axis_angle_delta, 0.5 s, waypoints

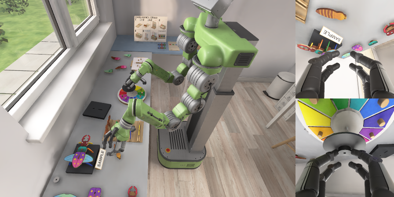R 506 -110 100, 63 -15 -76, 23 97 0, 29, tips 18 -22 147, 18 23 146, -18 17 145, -18 -17 145. L 529 457 154, 50 40 -77, -61 79 0, 25, tips 18 21 146, 18 -21 147, -18 -20 147, -18 20 147. Base. Camera 355 803 840, -1 -72 -70, -100 0 2

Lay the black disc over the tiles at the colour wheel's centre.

right position: -2.3 1.2 -1.7; rotation: 0.43 0.90 0.02 0.5; gripper: 1.2; thumb: 0.0 1.1 -0.4; index: 0.0 -1.6 -0.6; middle: 0.0 -1.0 -0.3; ring: 0.0 1.0 -0.4
left position: 0.0 0.0 0.0; gripper: 2.6; thumb: 0.0 0.0 0.0; index: 0.0 0.0 0.0; middle: 0.0 0.0 0.0; ring: 0.0 0.0 0.0
base: 0.0 0.0 0.0
